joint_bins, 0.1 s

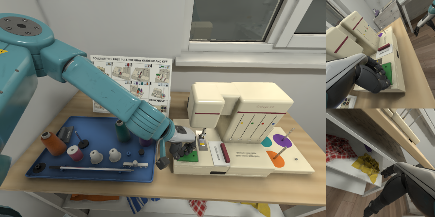R joints -23 38 1 114 20 -43 20, 341 -361 678, 0 0 -100, 100 0 0, 96, tips 15 -12 123, 21 106 124, 4 106 125. L joints 118 35 -124 132 46 -47 78, 410 69 915, -1 0 -100, -77 64 1, 18, tips 22 -31 123, 24 -65 125, 5 -63 125. Torso joints 271. Base. Head 22 42. Camera 160 32 1333, 69 28 -67, 38 -93 0

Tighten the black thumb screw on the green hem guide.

128 128 128 128 128 128 128 255 128 128 128 128 128 128 128 128 128 122 119 136 128 133 99 159 38 128 128 128 128 128 128 128 128 128 128 128 128 128 128 128
